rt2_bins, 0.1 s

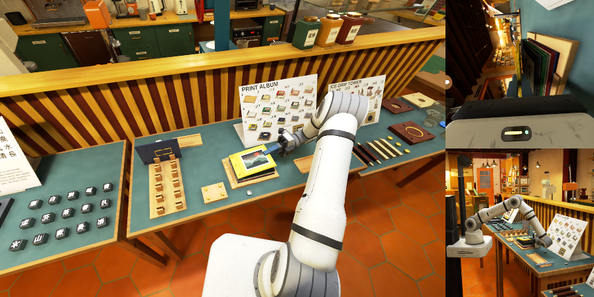R 514 48 67, -55 83 -14, 6 -12 -99, 6. Base. Head 9 49. Camera 1 162 667, 65 10 -75, 16 -99 0

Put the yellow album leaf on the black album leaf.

0 128 128 127 128 128 128 255 128 128 128 128 128
